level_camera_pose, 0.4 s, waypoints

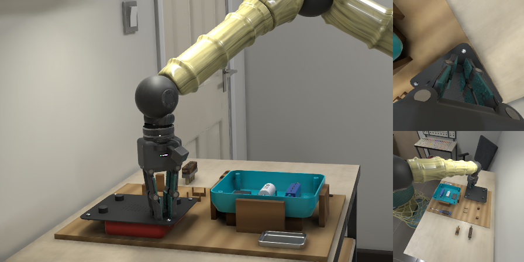R -87 421 1259, 0 100 0, -93 0 -36, 17. Base. Camera 1339, -1 20 98, 100 4 0
R478605565500600500407500464017 B500500500

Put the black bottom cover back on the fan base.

R478604565500600500407500464000
